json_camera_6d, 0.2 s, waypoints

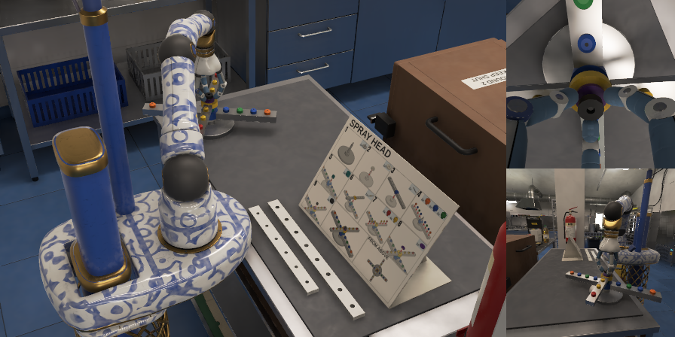R -143 -239 2068, 3 78 63, 64 -49 59, 30, tips 0 -23 146, 20 12 147, -20 12 146. Base. Camera 1206, 0 -79 -61
{"arm": {"position": [-0.143, -0.239, 2.068], "rotation": [-0.765, -0.388, 0.514, 0.644, -0.493, 0.586], "gripper": 0.030, "thumb": [0.000, -0.023, 0.146], "index": [0.020, 0.012, 0.147], "middle": [-0.020, 0.012, 0.146]}, "base": [0.000, 0.000, 0.000]}

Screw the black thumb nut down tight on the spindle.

{"arm": {"position": [-0.142, -0.239, 2.067], "rotation": [-0.968, -0.148, 0.204, 0.252, -0.616, 0.747], "gripper": 0.031, "thumb": [0.000, -0.024, 0.146], "index": [0.021, 0.012, 0.147], "middle": [-0.020, 0.012, 0.146]}, "base": [0.000, 0.000, 0.000]}
